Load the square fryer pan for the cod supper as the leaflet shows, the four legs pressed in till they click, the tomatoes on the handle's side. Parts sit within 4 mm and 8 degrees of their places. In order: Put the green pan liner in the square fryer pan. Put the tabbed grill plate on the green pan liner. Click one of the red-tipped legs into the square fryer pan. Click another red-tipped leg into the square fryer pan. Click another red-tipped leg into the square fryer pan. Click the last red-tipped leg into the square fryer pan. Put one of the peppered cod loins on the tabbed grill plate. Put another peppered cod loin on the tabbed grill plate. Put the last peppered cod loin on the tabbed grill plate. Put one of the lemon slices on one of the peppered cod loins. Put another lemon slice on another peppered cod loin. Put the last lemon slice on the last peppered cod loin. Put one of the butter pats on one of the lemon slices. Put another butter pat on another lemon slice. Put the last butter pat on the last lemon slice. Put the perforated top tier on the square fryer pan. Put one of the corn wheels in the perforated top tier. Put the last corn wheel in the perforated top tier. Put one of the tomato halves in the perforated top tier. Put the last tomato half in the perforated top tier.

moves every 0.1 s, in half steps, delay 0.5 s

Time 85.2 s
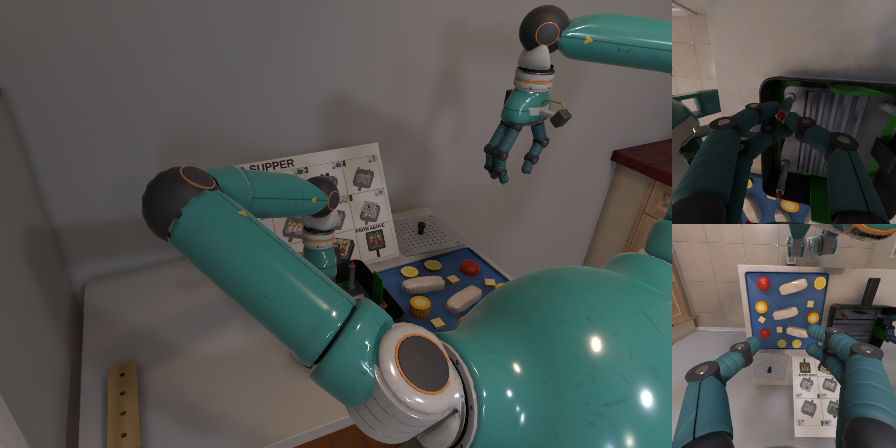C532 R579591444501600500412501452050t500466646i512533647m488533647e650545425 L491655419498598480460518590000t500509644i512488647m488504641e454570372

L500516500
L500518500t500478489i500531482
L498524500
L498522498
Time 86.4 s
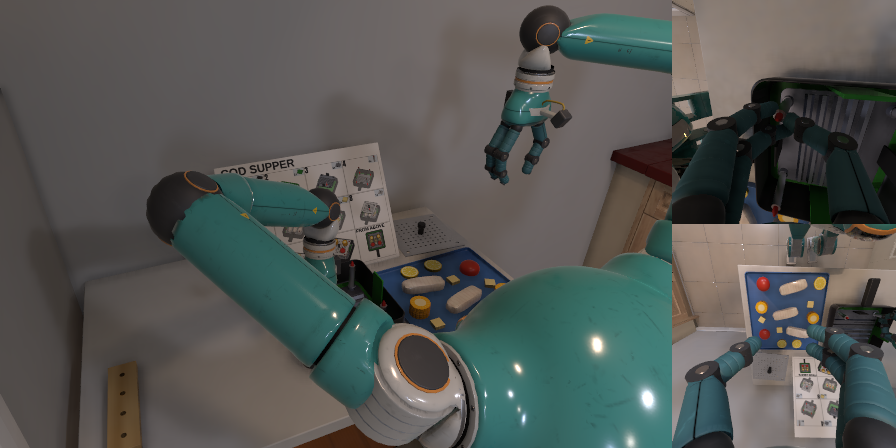C532 R579591444501600500412501452050t500466646i512533647m488533647e650545425 L491660419498598480460518590000t500507643i512486647m488504641e453573374

hold
hold
hold
hold
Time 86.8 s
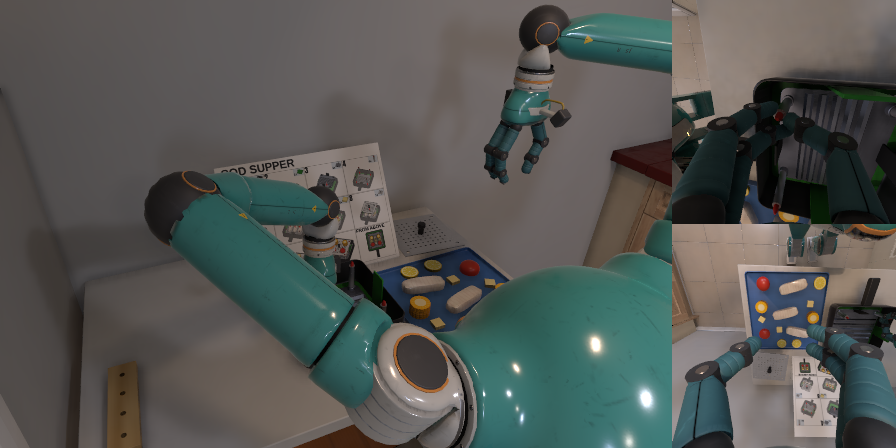C532 R579590444501600500412501452050t500466646i512533647m488533647e650545425 L491659419498598480460518590000t500507643i512486647m488504641e453573374

L500500502
L502502502
L502502502
L502504502
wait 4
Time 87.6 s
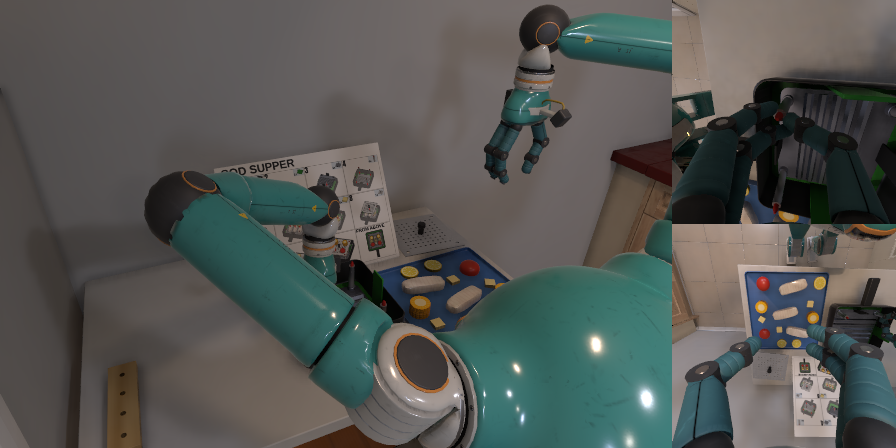C532 R579590444501600500412501452050t500466646i512533647m488533647e650545425 L491659419498598479460518590000t500507643i512486647m488504641e453573374

R505500505
R514496512502500502500
R524494519503502505500
R533494525505502505500e531510494
R542494532505502505500e538510489
R549494537505500507500e544518492
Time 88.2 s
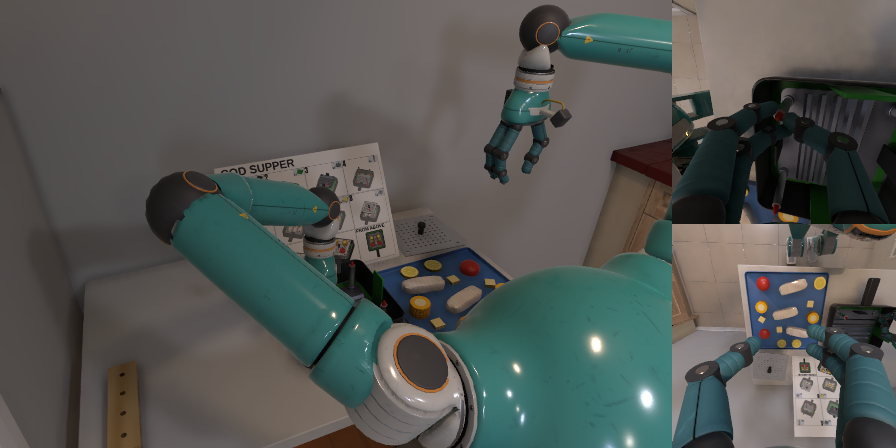C532 R579590444501600500412501452050t500466646i512533647m488533647e650545425 L492660419498598480460518590000t500507643i512486647m488504641e453573374

R555496540505500507500e549526497
R563502543505500507500e555534500
R567508544505498509500e556540502
R567518544503494508500e556548506
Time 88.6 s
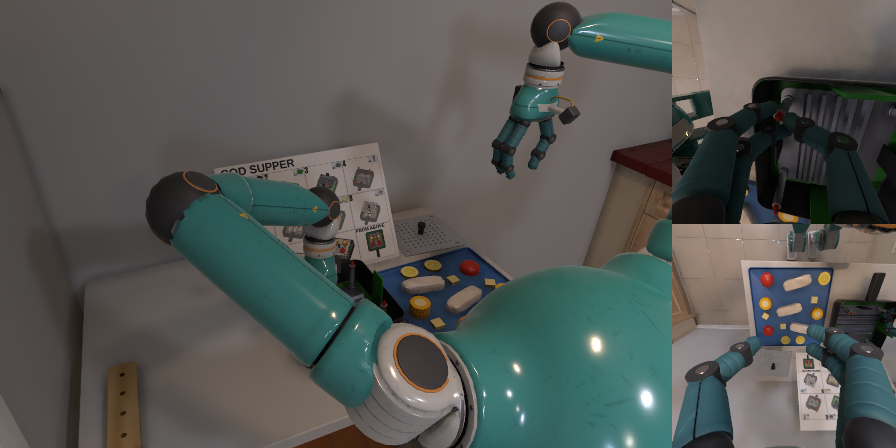C532 R584589448498600502412499453050t500466646i512533647m488533647e655547425 L492660419498598480460518590000t500507643i512486647m488504641e453573374

R561526543503492508500e551554513
R553536542501490506500e546560519
R545544541499484506500e537564525
R533552539497480504500e530566532
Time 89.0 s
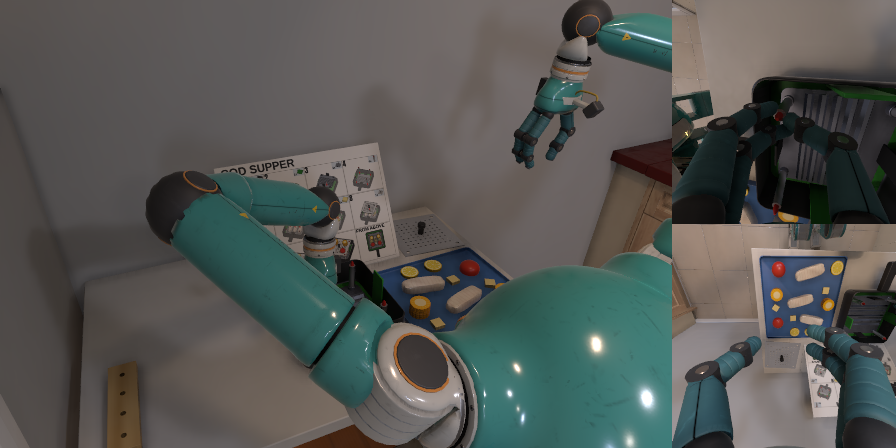C532 R596588456492600506412496453050t500466646i512533647m488533647e666552424 L492659419498598480460518590000t500507643i512486647m488504641e454573374

R519558535497476504500e519566539
R504562531498472502500e508564544
R488566527498468500500e495562552
R475562521498466498500e487556553
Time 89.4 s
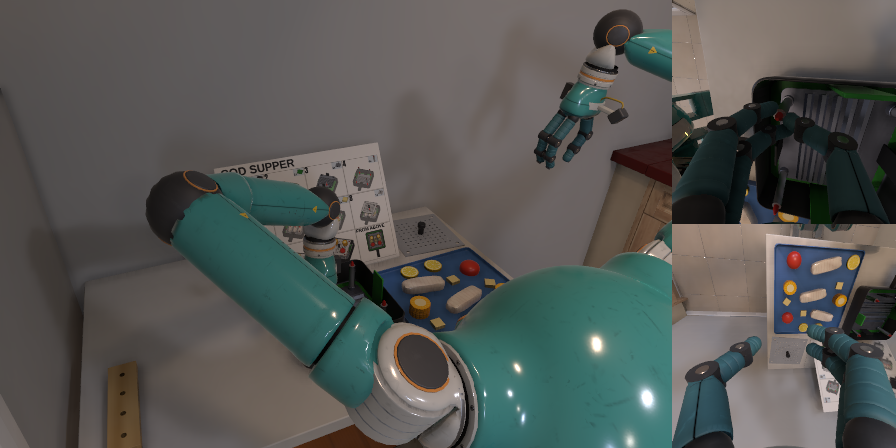C532 R609594466485599507415490448050t500466646i512533647m488533647e678565427 L492660419498598480460518590000t500507643i512486647m488504641e453573374

R462558515501462496500e474550557
R454554512503460494500e466544556
R449548507503460492500e458536555
R447540503503462492500e455524548
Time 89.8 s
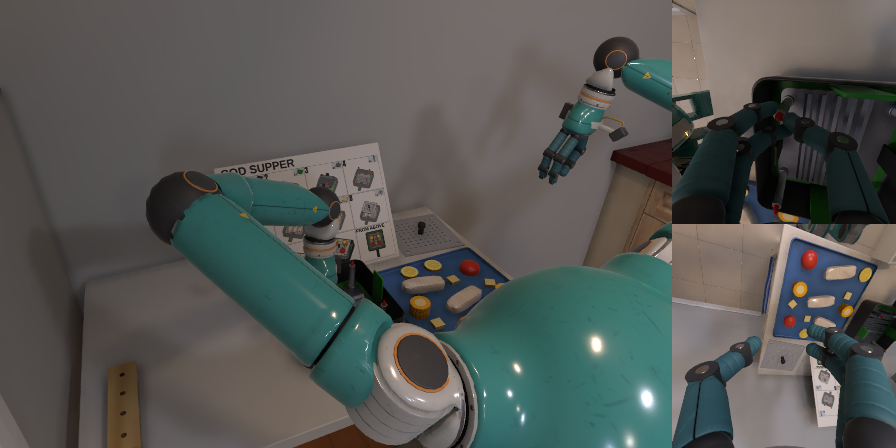C532 R614604473480598502425486436050t500466646i512533647m488533647e682580436 L492660419498598480460518590000t500507643i512486647m488504641e453573374

R447532501505462491500e453514544
R448528497507464491500e450506539
R452524495507466491500e453504534
R458516496507470491500e456498528
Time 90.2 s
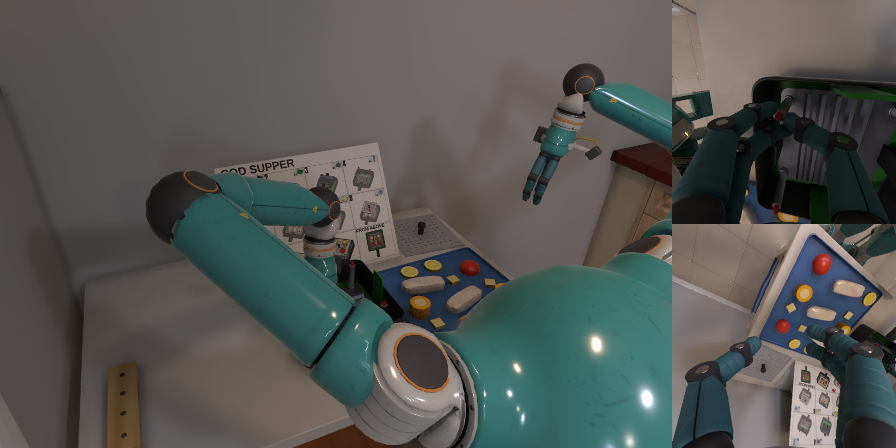C532 R606619477483598496448488415050t500466646i512533647m488533647e677591448 L492660419498598480460518590000t500507643i512486647m488504641e453573374

R464512495507474491500e460496523
R473510494507480493500e465496517
R478506497505484495500e474496513
R486504498503490496500e485498508
